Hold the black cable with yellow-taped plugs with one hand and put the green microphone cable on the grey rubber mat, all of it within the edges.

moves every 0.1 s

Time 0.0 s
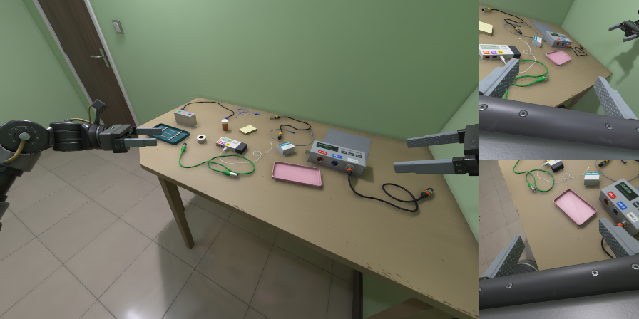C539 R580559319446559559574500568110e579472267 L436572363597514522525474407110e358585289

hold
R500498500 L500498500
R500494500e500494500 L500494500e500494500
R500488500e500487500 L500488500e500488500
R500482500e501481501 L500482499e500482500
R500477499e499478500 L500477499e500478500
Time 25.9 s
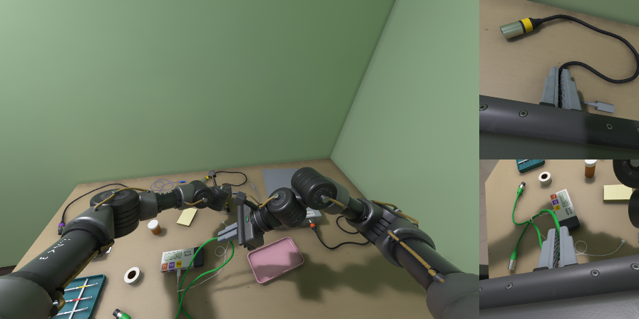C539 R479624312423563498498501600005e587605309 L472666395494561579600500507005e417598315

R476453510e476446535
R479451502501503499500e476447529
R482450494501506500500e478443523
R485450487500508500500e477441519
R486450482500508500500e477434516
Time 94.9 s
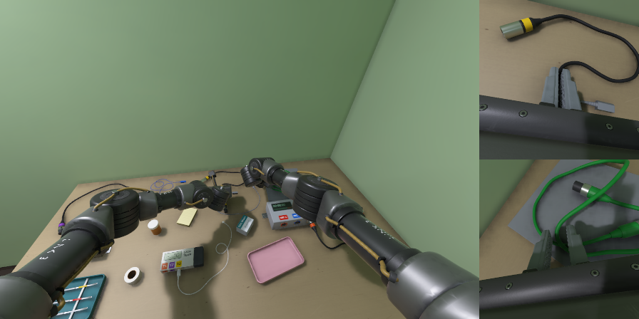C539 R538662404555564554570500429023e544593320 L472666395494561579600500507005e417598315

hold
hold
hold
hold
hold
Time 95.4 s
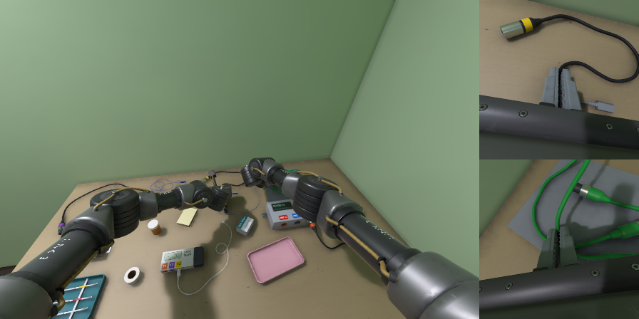C539 R538662404555564554570499429005e544593320 L472666395494561579600500507005e416598315

R499500500500499500500
R498500501500497500500
R497500501499494500500
R495501502499488501500
R493502503498484502500
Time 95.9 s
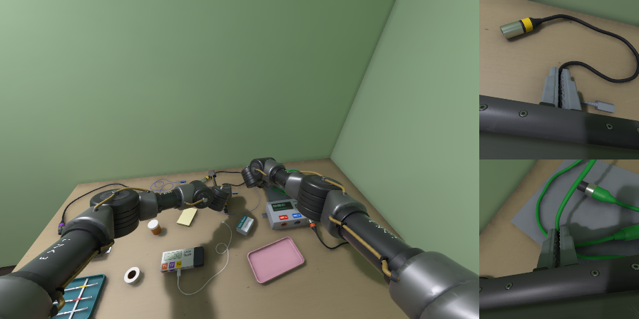C539 R537662404550565558577499436005e549594320 L472666395494561579600500507005e417598315

R492503504498482502500
R490502504497480502500
R490502504497480501500
R491502503497481501500
R493502502498484501500
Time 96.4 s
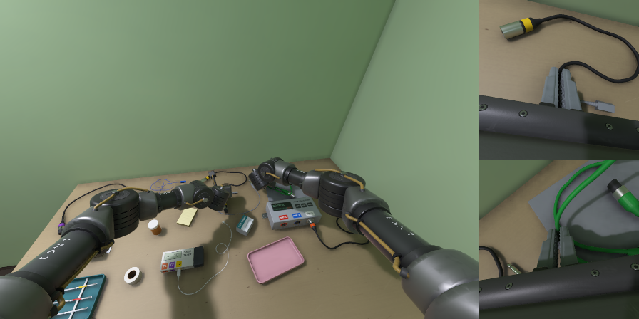C539 R532664406527569567593499464005e562591322 L472666395494561579600500507005e416598315

R496501502499489501517
R498500501500494501500
R499500500
hold
R499499500
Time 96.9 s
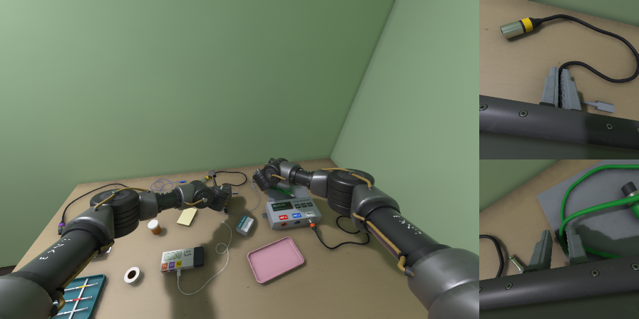C539 R531664407519569569597499474022e566590322 L472666395494561579600500507005e416598315

R499491498
R499482496
R499475495
R500471495
R501462498
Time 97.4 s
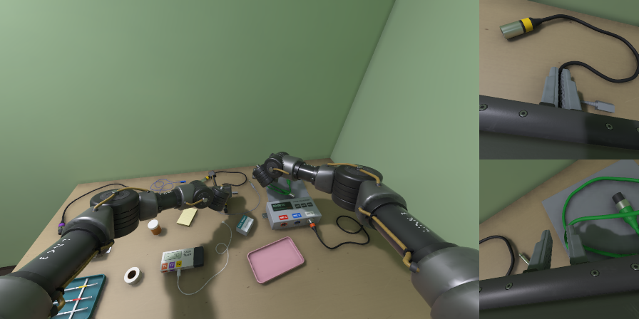C539 R530655405519569570597500474022e570586323 L472666395494561579600500507005e416598315

R505458503
R515464515
R524476525
R524487525
R517493519
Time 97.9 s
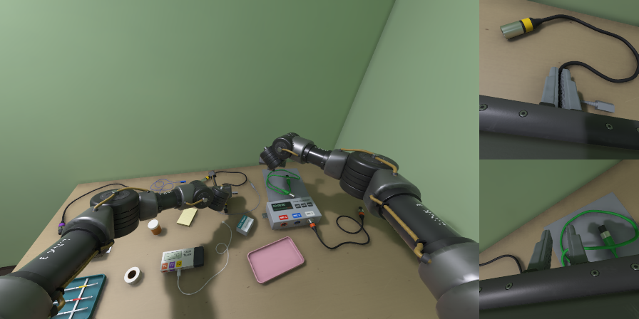C539 R538640412519569569597499474022e574578324 L472666395494561579600500507005e416598315

R508496509
R503498503
hold
hold
hold
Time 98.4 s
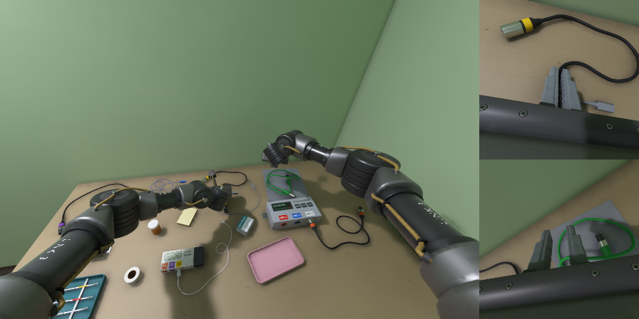C539 R540639415519569569597500474022e574577325 L472666395494561579600500507005e417598315

L500500500500500500513
hold
hold
hold
hold
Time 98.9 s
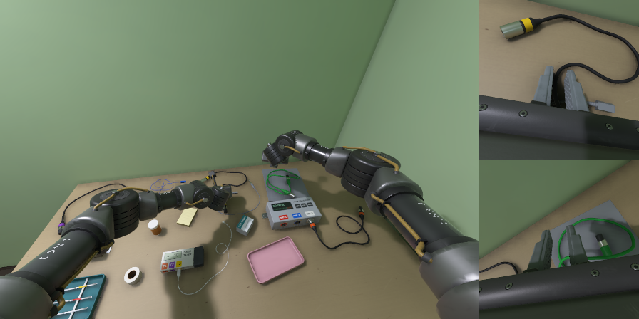C539 R540639415519569569597500474022e574577324 L472666395494561579600500507018e416598315

hold
L500495498
L500486496
L500477494
L501473492
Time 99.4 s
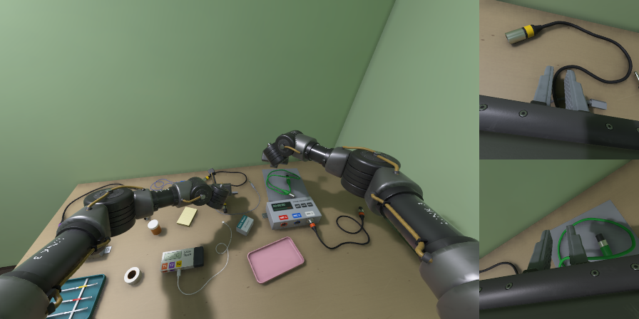C539 R540639415519569569597500474022e574577324 L472660393494561579600500507018e414597315

L501467490
L502458488
L502451487
L501450487
L501457489
